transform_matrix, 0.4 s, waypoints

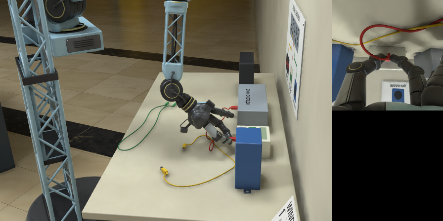R 491 -574 832, 62 -39 -68, 54 84 0, 9, tips 0 -17 175, 30 127 154, 0 15 177, -30 126 155. Base. Camera -224 -1783 1579, 33 85 -41, 92 -39 -5
matrix: -0.571 0.541 0.617 0.491 0.371 0.841 -0.394 -0.574 -0.732 0.004 -0.681 0.832; gripper: 0.009; thumb: 0.000 -0.017 0.175; index: 0.030 0.127 0.154; middle: 0.000 0.015 0.177; ring: -0.030 0.126 0.155
base: 0.000 0.000 0.000

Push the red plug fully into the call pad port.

matrix: -0.568 0.544 0.617 0.498 0.371 0.839 -0.398 -0.580 -0.735 0.003 -0.679 0.833; gripper: 0.000; thumb: 0.000 0.009 0.162; index: 0.030 0.128 0.155; middle: 0.000 -0.024 0.155; ring: -0.030 0.126 0.156
